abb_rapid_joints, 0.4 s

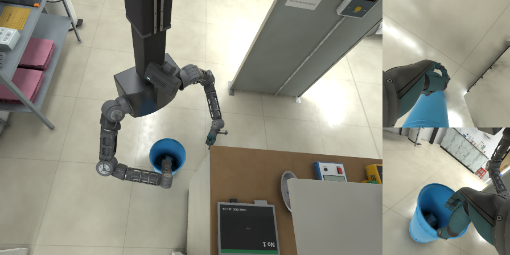R joints 34 35 -55 96 89 -95 -95, 362 -112 372, -7 5 -100, -80 59 9, 60, tips 15 9 124, 21 84 125, 4 84 125, -12 85 122. L joints -19 45 -12 106 59 -54 134, 397 270 279, 49 -77 -41, 24 -33 91, 0, tips 33 -78 94, 29 -110 121, 6 -40 64, -10 -37 59. Torso joints 86. Base. Camera 659 -373 1910, -26 35 -90, 57 81 15
T_ROB_R: MoveAbsJ [33.8,34.8,-54.8,96.0,88.5,-94.8,-94.8], vmax, fine, tool0;
T_ROB_R: g_MoveTo 60.4;
T_ROB_R: Set_thumb [14.7,8.8,124.1];
T_ROB_R: Set_index [20.7,84.2,125.2];
T_ROB_R: Set_middle [4.4,84.1,125.1];
T_ROB_R: Set_ring [-12.0,84.7,121.5];
T_ROB_L: MoveAbsJ [-18.6,44.9,-12.0,105.7,59.0,-54.3,134.3], vmax, fine, tool0;
T_ROB_L: g_MoveTo 0.0;
T_ROB_L: Set_thumb [33.1,-78.2,94.4];
T_ROB_L: Set_index [28.5,-109.9,121.1];
T_ROB_L: Set_middle [5.5,-39.8,63.8];
T_ROB_L: Set_ring [-10.2,-37.5,59.1];
Set_torso [86.3];
Set_base [0.0,0.0,0.0];

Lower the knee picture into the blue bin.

T_ROB_R: MoveAbsJ [37.8,36.7,-50.5,104.3,94.8,-100.5,-85.8], vmax, fine, tool0;
T_ROB_R: g_MoveTo 60.1;
T_ROB_R: Set_thumb [14.7,8.8,124.2];
T_ROB_R: Set_index [21.1,83.9,125.2];
T_ROB_R: Set_middle [4.3,84.2,125.1];
T_ROB_R: Set_ring [-12.0,84.9,121.5];
T_ROB_L: Set_thumb [32.4,-78.6,94.5];
T_ROB_L: Set_index [28.6,-109.9,121.1];
T_ROB_L: Set_middle [5.5,-39.5,64.0];
T_ROB_L: Set_ring [-10.2,-37.4,59.2];
